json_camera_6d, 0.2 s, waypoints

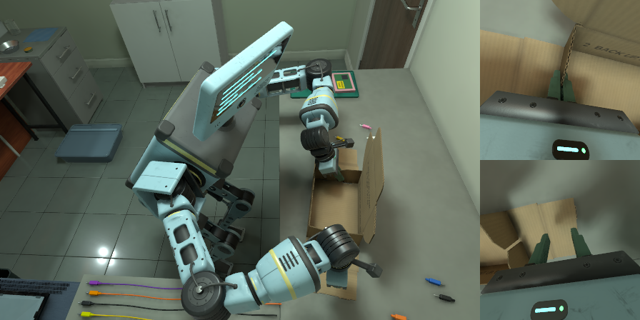R 266 313 833, 24 60 76, -22 80 -56, 42. L 357 59 1087, 57 62 54, -24 75 -61, 2. Base. Camera 927, -9 -64 -76
{"right": {"position": [0.266, 0.313, 0.833], "rotation": [0.946, 0.030, -0.322, -0.216, 0.799, -0.561], "gripper": 0.042}, "left": {"position": [0.357, 0.059, 1.087], "rotation": [0.786, -0.221, -0.577, -0.237, 0.755, -0.612], "gripper": 0.002}, "base": [0.000, 0.000, 0.000]}

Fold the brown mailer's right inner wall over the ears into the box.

{"right": {"position": [0.267, 0.349, 0.844], "rotation": [0.967, 0.105, -0.234, -0.218, 0.818, -0.533], "gripper": 0.042}, "left": {"position": [0.363, 0.067, 1.098], "rotation": [0.758, -0.249, -0.603, -0.233, 0.760, -0.606], "gripper": 0.000}, "base": [0.000, 0.000, 0.000]}
